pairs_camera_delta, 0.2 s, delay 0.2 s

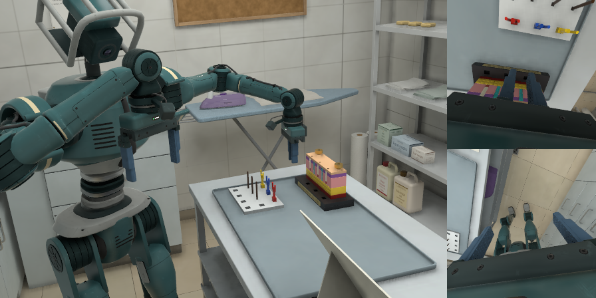R -144 35 964, 6 94 33, -65 29 -70, 110. L 239 31 1593, 6 94 34, -19 -33 93, 21. Base. Camera 1573, -6 -94 -33

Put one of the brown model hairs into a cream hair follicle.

R: position x=+0 y=+0 z=+0 rotation rx=+0.0 ry=+0.0 rz=+0.0 | L: position x=-105 y=+17 z=+54 rotation rx=-0.8 ry=-2.1 rz=-0.6 | base forward=+0 left=+0 turn_left=+0.0
